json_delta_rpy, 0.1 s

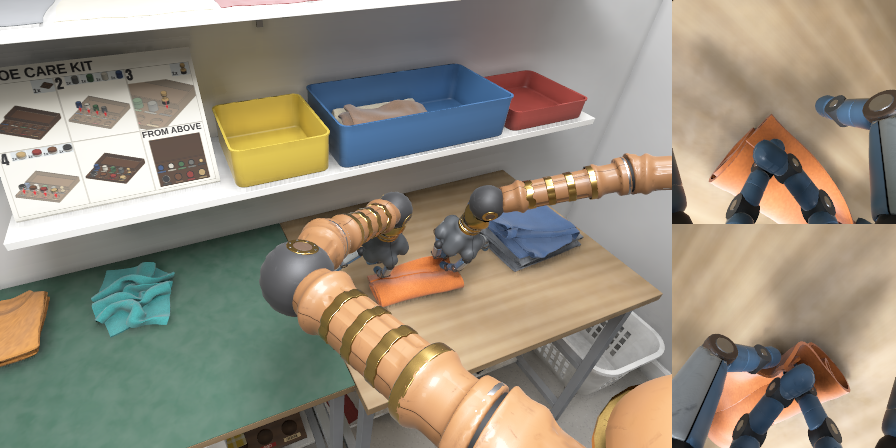R 816 -85 62, 34 5 -94, -94 -1 -34, 12, tips 0 -19 174, 139 0 161, 0 13 180, 22 0 137. L 858 102 62, 33 -5 -94, 94 0 33, 53, tips 0 60 179, 139 0 161, 0 -13 179, 22 0 137. Base. Camera 79 498 920, 73 -26 -64, -33 -94 1

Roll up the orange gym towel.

{"right": {"grip": 0.12, "thumb": {"thumb_x": 0.0, "thumb_y": -6.4, "thumb_z": 2.3}}}
